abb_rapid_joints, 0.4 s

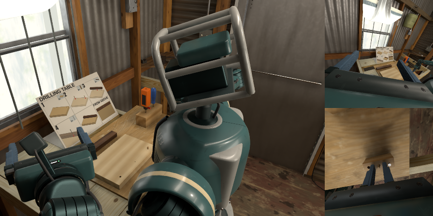R joints 83 110 -106 98 -91 67 0, 229 -602 952, 0 0 -100, -21 -98 0, 21. L joints 42 47 42 142 -76 91 21, 292 251 1405, 73 -68 -7, -68 -73 -1, 110. Torso joints 497. Base. Camera -23 541 1702, 25 -83 -50, -95 -30 3
T_ROB_R: MoveAbsJ [83.2,109.9,-106.4,98.4,-90.7,67.0,0.3], vmax, fine, tool0;
T_ROB_R: g_MoveTo 21.3;
T_ROB_L: MoveAbsJ [41.9,47.5,41.6,141.9,-76.3,90.9,20.8], vmax, fine, tool0;
T_ROB_L: g_MoveTo 110.0;
Set_torso [497.0];
Set_base [0.0,0.0,0.0];

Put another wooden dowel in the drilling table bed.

T_ROB_R: MoveAbsJ [83.0,109.7,-106.8,98.2,-90.7,66.3,0.3], vmax, fine, tool0;
T_ROB_R: g_MoveTo 0.3;
